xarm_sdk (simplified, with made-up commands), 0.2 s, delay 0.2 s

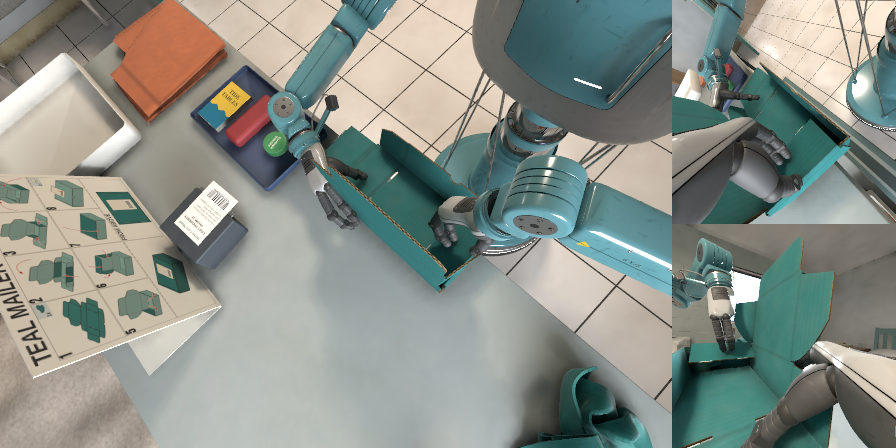R 489 -125 835, -23 74 -63, 72 57 41, 96, tips 22 -19 120, 21 107 124, 4 106 125. L 434 82 884, 17 36 -92, -4 93 36, 28, tips 18 -30 124, 21 -73 125, 4 -74 125. Base. Camera 621 90 1463, -10 -32 -94, -71 69 -15
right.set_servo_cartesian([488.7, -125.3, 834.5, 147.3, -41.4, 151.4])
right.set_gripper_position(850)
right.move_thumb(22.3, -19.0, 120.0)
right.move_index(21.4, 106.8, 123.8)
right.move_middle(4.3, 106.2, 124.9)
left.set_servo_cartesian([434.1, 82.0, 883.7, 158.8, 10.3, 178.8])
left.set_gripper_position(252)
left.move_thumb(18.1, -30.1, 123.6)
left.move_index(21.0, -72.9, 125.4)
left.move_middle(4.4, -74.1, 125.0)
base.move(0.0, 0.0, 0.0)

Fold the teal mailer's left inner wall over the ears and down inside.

right.set_servo_cartesian([488.4, -127.1, 829.2, 146.3, -40.4, 152.3])
right.set_gripper_position(847)
right.move_thumb(10.8, -20.9, 118.9)
right.move_index(21.5, 106.3, 123.6)
right.move_middle(4.3, 106.4, 124.9)
left.set_servo_cartesian([433.6, 80.8, 878.5, 159.4, 9.9, 178.7])
left.set_gripper_position(258)
left.move_thumb(17.9, -29.2, 122.7)
left.move_index(22.0, -73.1, 125.4)
left.move_middle(4.4, -74.2, 125.0)
base.move(0.1, -0.1, 0.0)
